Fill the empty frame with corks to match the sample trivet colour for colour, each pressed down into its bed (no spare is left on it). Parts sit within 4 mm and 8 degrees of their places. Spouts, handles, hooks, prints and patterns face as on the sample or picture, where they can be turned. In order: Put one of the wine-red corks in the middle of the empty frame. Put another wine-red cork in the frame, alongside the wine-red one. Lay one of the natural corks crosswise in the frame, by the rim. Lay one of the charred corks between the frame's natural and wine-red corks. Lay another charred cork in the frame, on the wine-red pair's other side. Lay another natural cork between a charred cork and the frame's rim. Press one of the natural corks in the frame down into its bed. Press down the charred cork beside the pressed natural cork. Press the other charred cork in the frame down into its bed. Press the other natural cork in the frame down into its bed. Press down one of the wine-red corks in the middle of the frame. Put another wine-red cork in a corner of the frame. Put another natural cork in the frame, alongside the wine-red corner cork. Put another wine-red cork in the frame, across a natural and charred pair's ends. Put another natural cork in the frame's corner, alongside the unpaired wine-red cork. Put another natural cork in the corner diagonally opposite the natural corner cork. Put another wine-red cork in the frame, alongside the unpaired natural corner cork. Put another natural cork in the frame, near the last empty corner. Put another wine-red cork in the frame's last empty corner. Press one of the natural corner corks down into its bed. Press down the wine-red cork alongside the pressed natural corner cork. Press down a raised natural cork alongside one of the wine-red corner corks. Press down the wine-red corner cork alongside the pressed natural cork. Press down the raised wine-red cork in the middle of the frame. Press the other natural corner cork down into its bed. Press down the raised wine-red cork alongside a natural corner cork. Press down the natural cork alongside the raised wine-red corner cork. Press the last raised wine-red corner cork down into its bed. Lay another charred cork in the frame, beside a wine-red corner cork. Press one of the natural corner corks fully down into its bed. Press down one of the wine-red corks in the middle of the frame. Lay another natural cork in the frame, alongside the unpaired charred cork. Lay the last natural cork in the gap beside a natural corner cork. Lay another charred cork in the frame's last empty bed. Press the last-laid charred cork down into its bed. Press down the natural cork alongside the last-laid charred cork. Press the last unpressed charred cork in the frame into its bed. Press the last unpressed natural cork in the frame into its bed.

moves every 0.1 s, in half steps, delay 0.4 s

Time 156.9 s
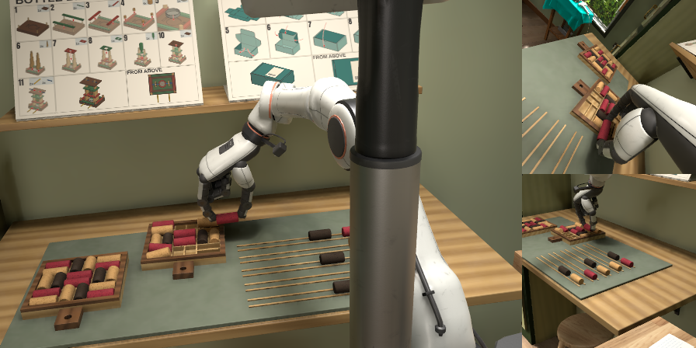C522 R470636538499599517401501490028t521532676i522600678m509563591r486560581l469559573e534559436

Rt501512498i502488498
R502498501502500501500t501511498
Rt501512498
R503500499
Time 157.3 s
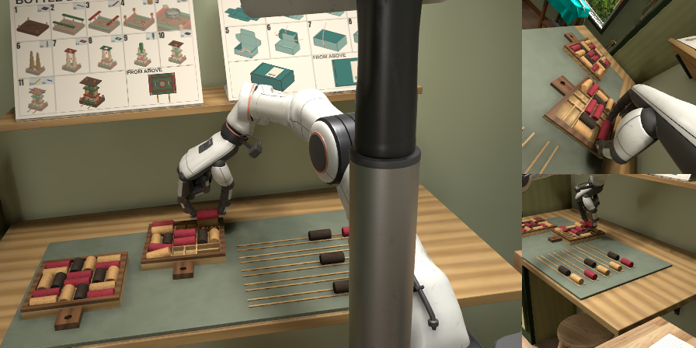C522 R459637546498598520400500490028t521532676i521600678m509564589r486561580l469559573e528567444

hold
R503502499t501511498i501489497
R504524501501502503500
R504546501501504503500i501489498
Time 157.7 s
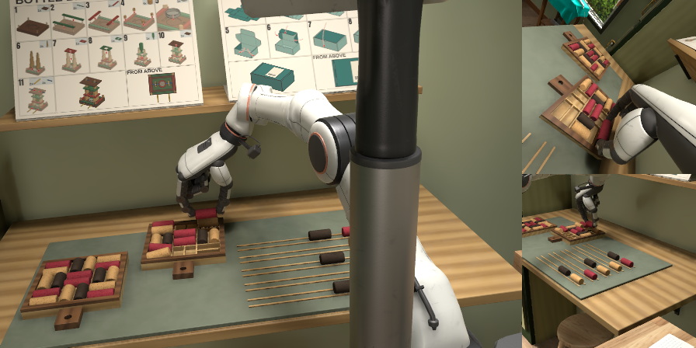C522 R458637546498598521400500490028t521532676i522600678m509564589r485561580l469559572e528568444

R506538500499504502500t501514497i501486497
R507514498t502519496i502482496
R507504498t502518496
R504504499
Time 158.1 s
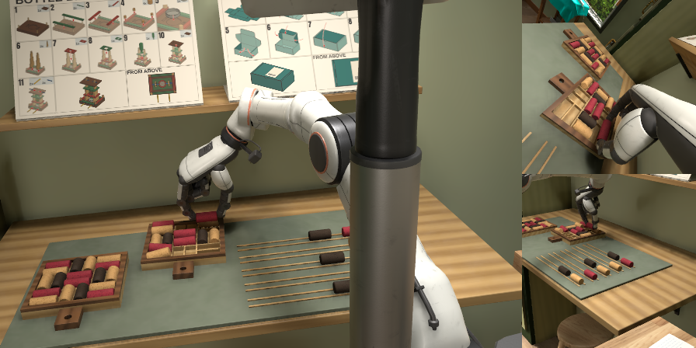C522 R458643547497598522400499492028t521532676i522600678m509564589r485561580l469559572e528567444

Rt501517497i502483496
hold
Rt501516497
Rt501515497i502483497
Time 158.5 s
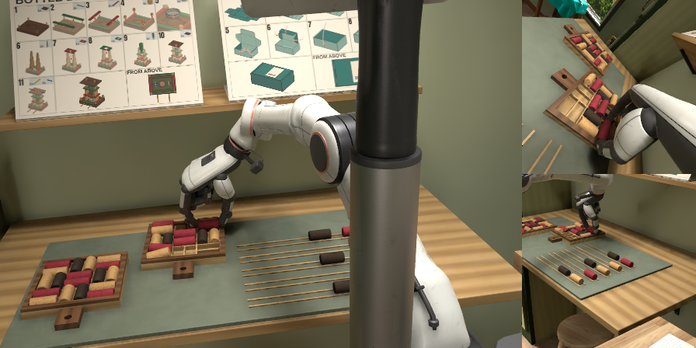C522 R459645547497598521400499492028t521533676i522600678m509564589r485561580l469559572e529567444

Rt501511498i501488498
R503500499t500504499i500496499
Rt500499500i500500499
Rt500498500i500501500
Rt500498500i500501500
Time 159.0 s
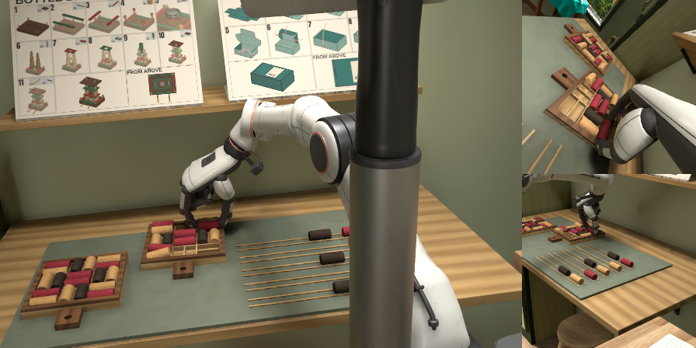C522 R459645547497598521400499492028t521533676i522600678m509564589r485561580l469559572e529567444

Rt500498500i500502500
R503494499t500493500i500505500m500499502r500499502l500499502
R501472498t500491500i500506500m500499508r500500505l500500504
R504452499501498498500t500493500m500497511r500497508l501498505
